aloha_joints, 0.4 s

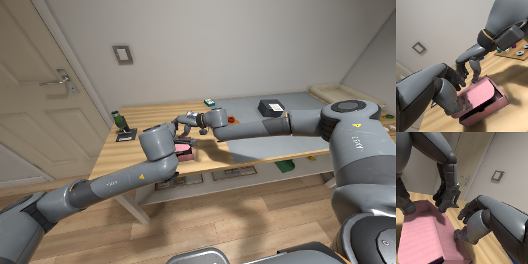R joints 78 62 -98 103 27 5 75, 601 5 97, 5 49 -87, 63 66 41, 25, tips 18 26 124, 25 68 125, 6 67 125, -14 68 121. L joints 45 40 -57 131 11 -97 78, 514 24 137, 24 -3 -97, -97 -1 -24, 32, tips 16 -22 123, 26 -71 125, 6 -70 125, -15 -69 121. Torso joints 576. Base. Head -10 43. Camera 132 -15 536, 72 -13 -68, -17 -98 0
[0.779, 0.700, -1.000, 2.291, 0.195, -1.697, 1.361, 0.33, 0.016, -0.022, 0.123, 0.026, -0.071, 0.125, 0.006, -0.070, 0.125, -0.015, -0.069, 0.121, 1.355, 1.074, -1.712, 1.795, 0.473, 0.083, 1.317, 0.26, 0.018, 0.026, 0.124, 0.025, 0.068, 0.125, 0.006, 0.067, 0.125, -0.014, 0.068, 0.121, 0.576, 0.000, 0.000, 0.000, -0.176, 0.751]

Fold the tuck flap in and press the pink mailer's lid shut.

[0.821, 0.624, -0.857, 2.161, 0.521, -1.770, 1.262, 0.32, 0.016, -0.023, 0.124, 0.026, -0.070, 0.125, 0.006, -0.071, 0.125, -0.015, -0.071, 0.121, 1.352, 1.073, -1.709, 1.795, 0.472, 0.082, 1.315, 0.29, 0.017, 0.023, 0.124, 0.025, 0.067, 0.125, 0.006, 0.067, 0.125, -0.014, 0.067, 0.121, 0.576, 0.000, 0.000, 0.000, -0.175, 0.749]
